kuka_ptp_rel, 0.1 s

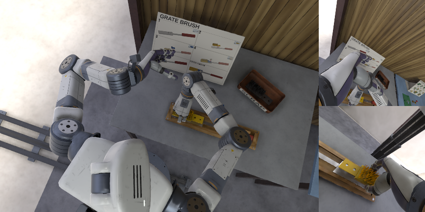R joints 62 13 -85 72 93 -104 -129, 436 -50 72, 0 0 -100, -98 -19 0, 46, tips 15 16 124, 24 77 125, 7 77 125, -10 43 56, -22 42 51. L joints 53 37 -38 144 34 -94 139, 478 61 451, 44 -83 -35, -80 -54 27, 96, tips 15 12 123, 21 -106 124, 4 -106 125, -13 -107 122, -28 -104 102. Torso joints 838. Base. Camera 121 -81 1300, 22 12 -97, 50 -86 1

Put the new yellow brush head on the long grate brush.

R: PTP_REL {A1 0.06, A2 -0.05, A3 -0.25, A4 0.29, A5 -0.42, A6 0.11, A7 0.22}
R: GRIP(31.2)
